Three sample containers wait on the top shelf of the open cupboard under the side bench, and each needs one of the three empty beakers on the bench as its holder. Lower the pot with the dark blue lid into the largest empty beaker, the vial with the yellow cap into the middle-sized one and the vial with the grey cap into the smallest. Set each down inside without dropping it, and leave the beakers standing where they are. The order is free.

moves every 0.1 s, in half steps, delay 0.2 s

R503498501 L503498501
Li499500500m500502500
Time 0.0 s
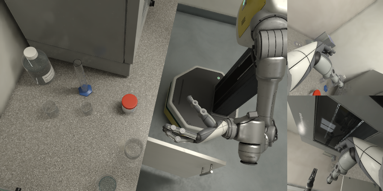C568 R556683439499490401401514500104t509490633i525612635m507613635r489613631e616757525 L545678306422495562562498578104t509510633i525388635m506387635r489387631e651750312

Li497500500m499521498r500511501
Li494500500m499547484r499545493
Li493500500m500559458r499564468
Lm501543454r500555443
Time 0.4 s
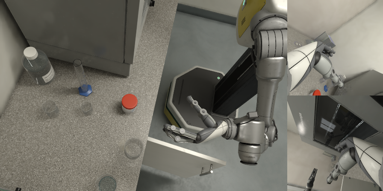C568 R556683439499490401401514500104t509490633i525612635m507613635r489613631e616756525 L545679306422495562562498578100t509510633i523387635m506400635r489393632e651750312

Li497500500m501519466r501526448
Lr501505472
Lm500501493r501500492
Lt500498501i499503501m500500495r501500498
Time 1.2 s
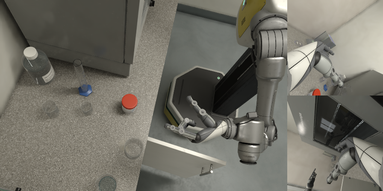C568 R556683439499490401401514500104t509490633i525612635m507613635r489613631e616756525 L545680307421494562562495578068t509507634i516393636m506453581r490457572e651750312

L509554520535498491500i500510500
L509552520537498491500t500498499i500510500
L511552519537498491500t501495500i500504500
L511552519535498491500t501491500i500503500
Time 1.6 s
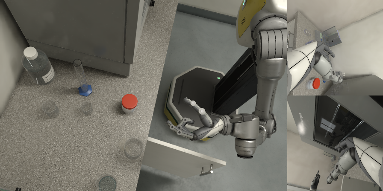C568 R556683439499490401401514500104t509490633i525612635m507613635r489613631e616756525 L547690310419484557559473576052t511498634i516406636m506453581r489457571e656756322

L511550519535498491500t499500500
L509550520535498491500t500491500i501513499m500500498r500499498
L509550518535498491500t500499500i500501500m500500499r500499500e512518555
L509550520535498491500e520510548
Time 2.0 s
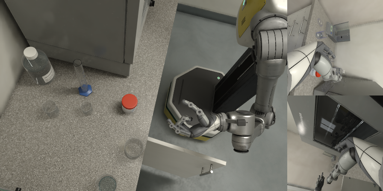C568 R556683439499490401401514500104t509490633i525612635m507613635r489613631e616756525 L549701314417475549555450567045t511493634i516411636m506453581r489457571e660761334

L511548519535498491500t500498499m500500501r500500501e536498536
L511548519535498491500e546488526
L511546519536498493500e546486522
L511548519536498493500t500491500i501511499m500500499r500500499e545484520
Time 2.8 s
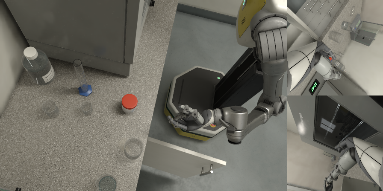C568 R556683439499490401401514500104t509490633i525612635m507613635r489613631e616756525 L552722321412463529545417532034t513484634i517415635m507453580r489457571e675759350

L512546521535496491500e535480509
L512546521535496491500e532480507
L510544522535496491500e531480504
L511544524535496491500e530480500
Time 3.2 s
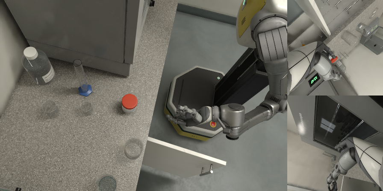C568 R556683439499490401401514500104t509490633i525612635m507613635r489613631e616756525 L553733325409462515539409510039t512487634i516412635m507453581r489457571e683756353

L513544523535496491500e527480499
L512544521535496491500e526480497
L510544522535496491500e523480492
L510544522535494490500e520482491
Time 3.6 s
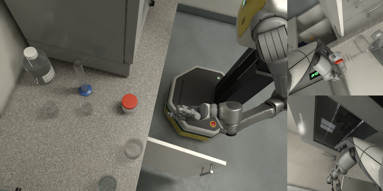C568 R556683439499490401401514500104t509490633i525612635m507613635r489613631e616756525 L555741329406465504534407490039t512487634i516412635m507453581r489457571e689752354

L510544522536494489500e519482489
L512542521536494489500e516482486
L513542523535496490500e515482482
L511540524535496490500e512484481
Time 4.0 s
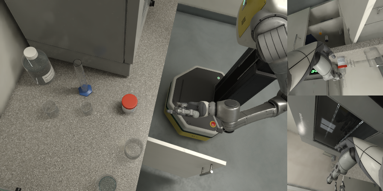C568 R556683439499490401401514500104t509490633i525612635m507613635r489613631e616756525 L557752333404474490528411464039t512487634i516412635m507453581r489457571e694748353

L510540522535494490500e509486478
L509540520536494489500e508486474
L508538521535494490500e504486471
L508538521534494488500e502488470
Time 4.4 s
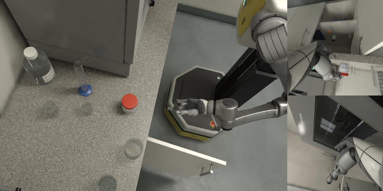C568 R556683439499490401401514500104t509490633i525612635m507613635r489613631e616756525 L559762337403485480524421443039t512487634i516412635m507453581r489457571e696744350

L508538521534494488500e499488468
L507536519536494487500e498494477
L507536519536494487500e495502491
L508536521533496486500e494502489
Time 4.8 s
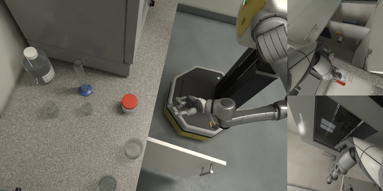C568 R556683439499490401401514500104t509490633i525612635m507613635r489613631e616756525 L560771342404499473521436426039t512487634i516412635m507453581r489457571e697742344

L505534519533496486500e492500484
L504532518532494484500e489504487
L504532518534494483500e488508491
L502532518532496484500e486508490
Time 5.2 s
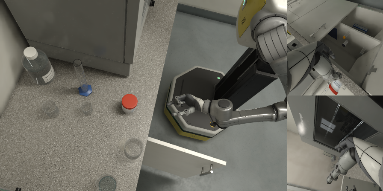C568 R556683439499490401401514500104t509490633i525612635m507613635r489613631e616756525 L561779346406517471519455413039t512487634i516412635m507453581r489457571e696742341

L502530518532496482500e484508486
L502530518531496480500e482508485
L500528519531498480500
L500528517530498478500
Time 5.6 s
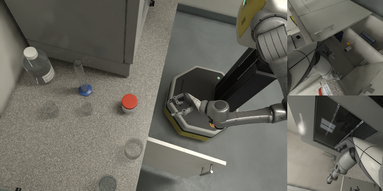C568 R556683439499490401401514500104t509490633i525612635m507613635r489613631e616756525 L562787350410536474518475405039t512487634i516412635m507453581r489457571e693744340

L500528517530498476500e472506463
L496526518530498476500e469504456
L495524517526498478500e467504463
L497520516522500479500e470506470
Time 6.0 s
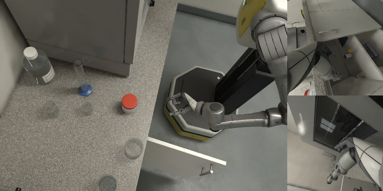C568 R556683439499490401401514500104t509490633i525612635m507613635r489613631e616756525 L561794354418554482517494402039t512487634i516412635m507453581r489457571e688745334

L499512509514500484500e479504482
L499504504e488502491
hold
L503498501500500500500
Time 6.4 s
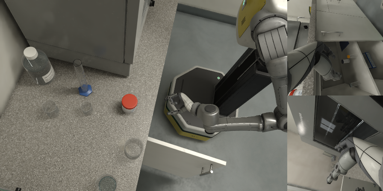C568 R556683439499490401401514500104t509490633i525612635m507613635r489613631e616756525 L561799357426567490518505402039t512487634i516412635m507453581r489457571e682746328

hold
Lt500499500
L492512507501500497500t501496500i500504500
L475534520502502493500t500495499i500505500m500500499
L461556533502502489500t501483497i501516498m500500497r500499498
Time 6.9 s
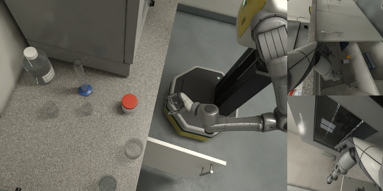C568 R556683439499490401401514500104t509490633i525612635m507613635r489613631e616756525 L561799357426567490518505402038t512487634i516412635m507453581r489457571e682746328

L451566541502500487500t500501500i500501500m500500499r500499500
L446568545502500487500t500501500i500498500m500500501
L444566550502500487500t499506501i499494501r500500501
L444564552502498487500
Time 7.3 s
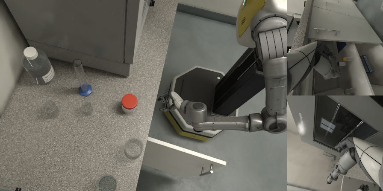C568 R556683439499490401401514500104t509490633i525612635m507613635r489613631e616756525 L552812364432573491517505402025t514478633i517421635m507453579r489456571e671753329

L443562555502496489500
L442558557503496490500
L443554555503496490500
L450546550501498491500
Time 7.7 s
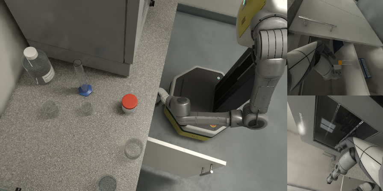C568 R556683439499490401401514500104t509490633i525612635m507613635r489613631e616756525 L539826376439579492520505402031t513482634i516416636m507453580r489456571e654763335

L460536542500498494500
L476522528
L491508512
hold
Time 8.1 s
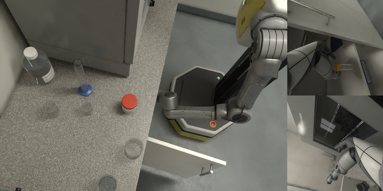C568 R556683439499490401401514500104t509490633i525612635m507613635r489613631e616756525 L529836385443582491522504402031t513482634i516417636m507453580r489456571e639768343

hold
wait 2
L502498499
L504496499
hold
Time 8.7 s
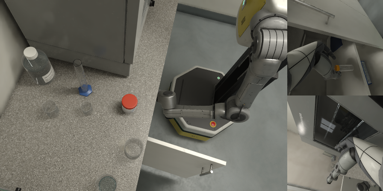C568 R556683439499490401401514500104t509490633i525612635m507613635r489613631e616756525 L529837386443582491522504402031t513482634i516417636m507453580r489456571e638769344

L502498499
hold
hold
L489506504
L477514506
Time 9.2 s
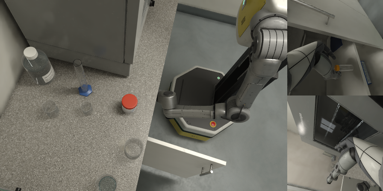C568 R556683439499490401401514500104t509490633i525612635m507613635r489613631e616756525 L529836386443582491522504402031t513482634i516417636m507453580r489456571e638769344

L470518505
L469516503t500498500i500502500
L473512501
L477508502500498500500t500494499i500506499m500500499r500500499
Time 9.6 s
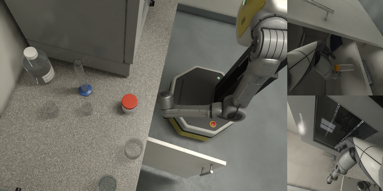C568 R556683439499490401401514500104t509490633i525612635m507613635r489613631e616756525 L525839387443582491522504402031t513482634i516417636m507453580r489456571e633769346

L485504501t500499500i500502500m501500500r500501500
L489500500500500500500t501497500i500504500m500499500
L495500498t500498500i500504500m500500501r500500501
L497500499t501497500i500505500
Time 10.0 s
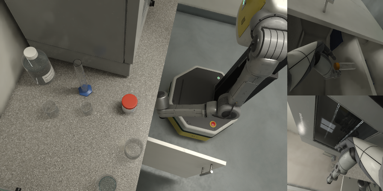C568 R556683439499490401401514500104t509490633i525612635m507613635r489613631e616756525 L519842387444582491522504403025t514478634i516421635m507453580r489456571e628770347

Lt501497500i500505500
Lt501497500i500504500
Lt501497500i500505500
Lt501497500i500505500
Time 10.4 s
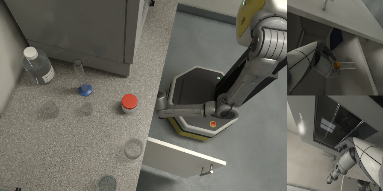C568 R556683439499490401401514500104t509490633i525612635m507613635r489613631e616756525 L518842387444582491522504403021t514476634i516425635m507453581r489456572e627770347

Lt501497500i500505500
Lt500497501i500505500
Lt500501500i500503500
Lt500497500i500504499m500500499r500500499
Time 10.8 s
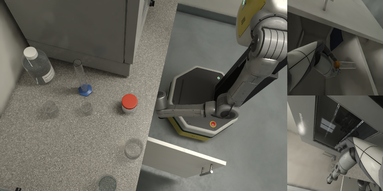C568 R556683439499490401401514500104t509490633i525612635m507613635r489613631e616756525 L518842387444582491522504403015t515473634i517430636m507453581r489456572e627770347

Lt500492498i501507498m500500497r500500497
Lt501488497i502510497m500500496
Lt501488497r500500497
Lt501487497i502511497m500500497r500500497
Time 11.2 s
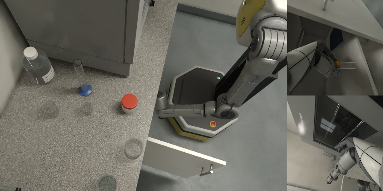C568 R556683439499490401401514500104t509490633i525612635m507613635r489613631e616756525 L518842387444582491522504403014t515473634i517432635m507453580r489456571e627770347

Lt501488498m500500497r500500497
L504496499t501488498m500500497r500500497
L516482496t501488498m500500497r500499497
L531466491t501488497m500500497r500499497
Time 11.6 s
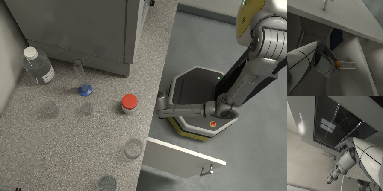C568 R556683439499490401401514500104t509490633i525612635m507613635r489613631e616756525 L518842387444582491522504403012t515471634i517432635m507453575r489456567e627770347

L551454477500498500500
L564448464500496500500t501488497m500500497r500499497e575488471
L570442453500496500500e582482468
L571436449500496500500t501489497m500500497r500499498
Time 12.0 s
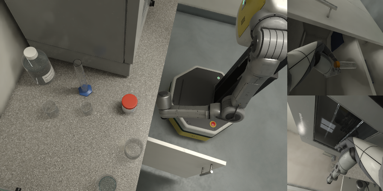C568 R556683439499490401401514500104t509490633i525612635m507613635r489613631e616756525 L524836384444582490523504403012t515471634i517432636m507453572r489455563e634769343

L570432447500496500500
L566430446500496500500t501489497m500499498r500499499
L561426444501496502500
L557422445501496502500
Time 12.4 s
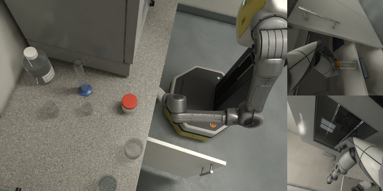C568 R556683439499490401401514500104t509490633i525612635m507613635r489613631e616756525 L539823374444582488526504403012t515471634i517432636m507453569r489454561e652764336

L551418447500494500500
L545414448500494500500
L538410448500494500500
L533406450500494500500
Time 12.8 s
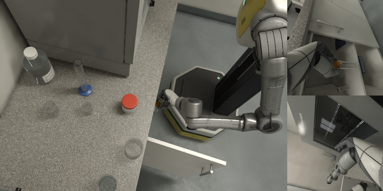C568 R556683439499490401401514500104t509490633i525612635m507613635r489613631e616756525 L551806362444582487529504404013t515471634i517432636m507452568r489454560e666755328

L525404451500494500500
L518402451500492500500
L510402452500492500500e506460453
L502400452500494500500
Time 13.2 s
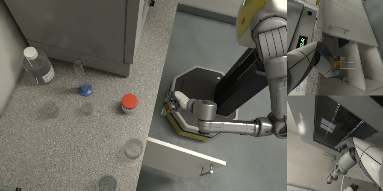C568 R556683439499490401401514500104t509490633i525612635m507613635r489613631e616756525 L558787351445582484533504406013t515471634i517432636m507452568r489453560e674746320

L492400454500494500500
L482400456500492500500
L471402455500492500500
L461404457499494503500
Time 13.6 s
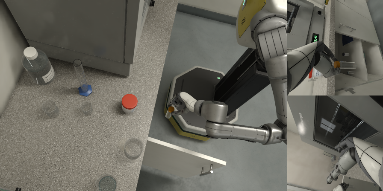C568 R556683439499490401401514500104t509490633i525612635m507613635r489613631e616757525 L558766341446582482538504408013t515471634i517432636m507452568r489453560e674738310

L450410461499494503500
L440416464500494500500e417464441
L431424468500494500500e407462444
L421430471498494501500e401464451
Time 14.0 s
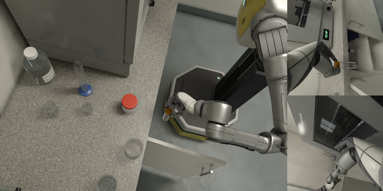C568 R556683439499490401401514500104t509490633i525612635m507613635r489613631e616757525 L550747332447582479542505409013t515471634i517432636m507452568r489454560e662732298

L415442476499494503500e399468462
L408450480499494503500
L403458486499494503500
L400464487498494501500
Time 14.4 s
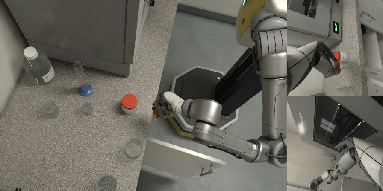C568 R556683439499490401401514500104t509490633i525612635m507613635r489613631e616756525 L536734326448583477546504411013t515471634i517432636m507452568r489453560e641724288

L397474493500494500500
L395478498501494502500
L396484500499496503500
L394486502499496503500
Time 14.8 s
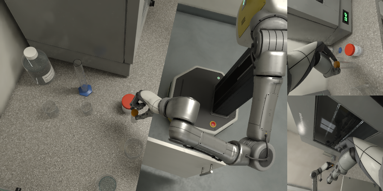C568 R556683439499490401401514500104t509490633i525612635m507613635r489613631e616756525 L511725322450583475550504413013t515471634i517432636m507452568r489453560e619717284

L394490507499494503500
L393492509499494503500
L394494513499494503500
L393494515501494502500
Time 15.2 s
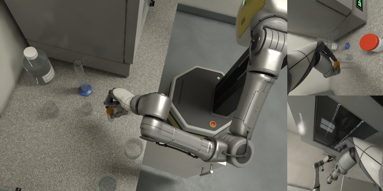C568 R556683439499490401401514500104t509490633i525612635m507613635r489613631e616756525 L488722322451583473553504415013t515471634i517432636m507452568r489453560e598712287

L394494517501494502500t503488497i501511497
L395496521499492503500
L394496526499490503500
L394494530499488503500e406486575
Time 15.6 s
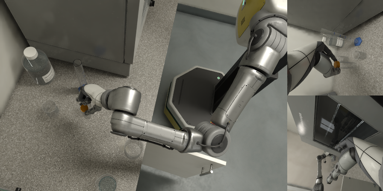C568 R556683439499490401401514500104t509490633i525612635m507613635r489613631e616756525 L465721324452583471557504418013t515471634i517432636m507452568r489453560e577709296

L399494532499488503500e412484579
L404494535497486503500
L419494534497486503500
L439492531497488503500
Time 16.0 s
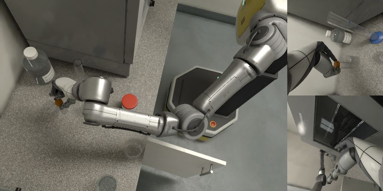C568 R556683439499490401401514500104t509490633i525612635m507613635r489613631e616756525 L443720329455583467564504423013t515471634i517432636m507452568r489453560e558705311

L470496522
L491498512499498503500
hold
L503500503
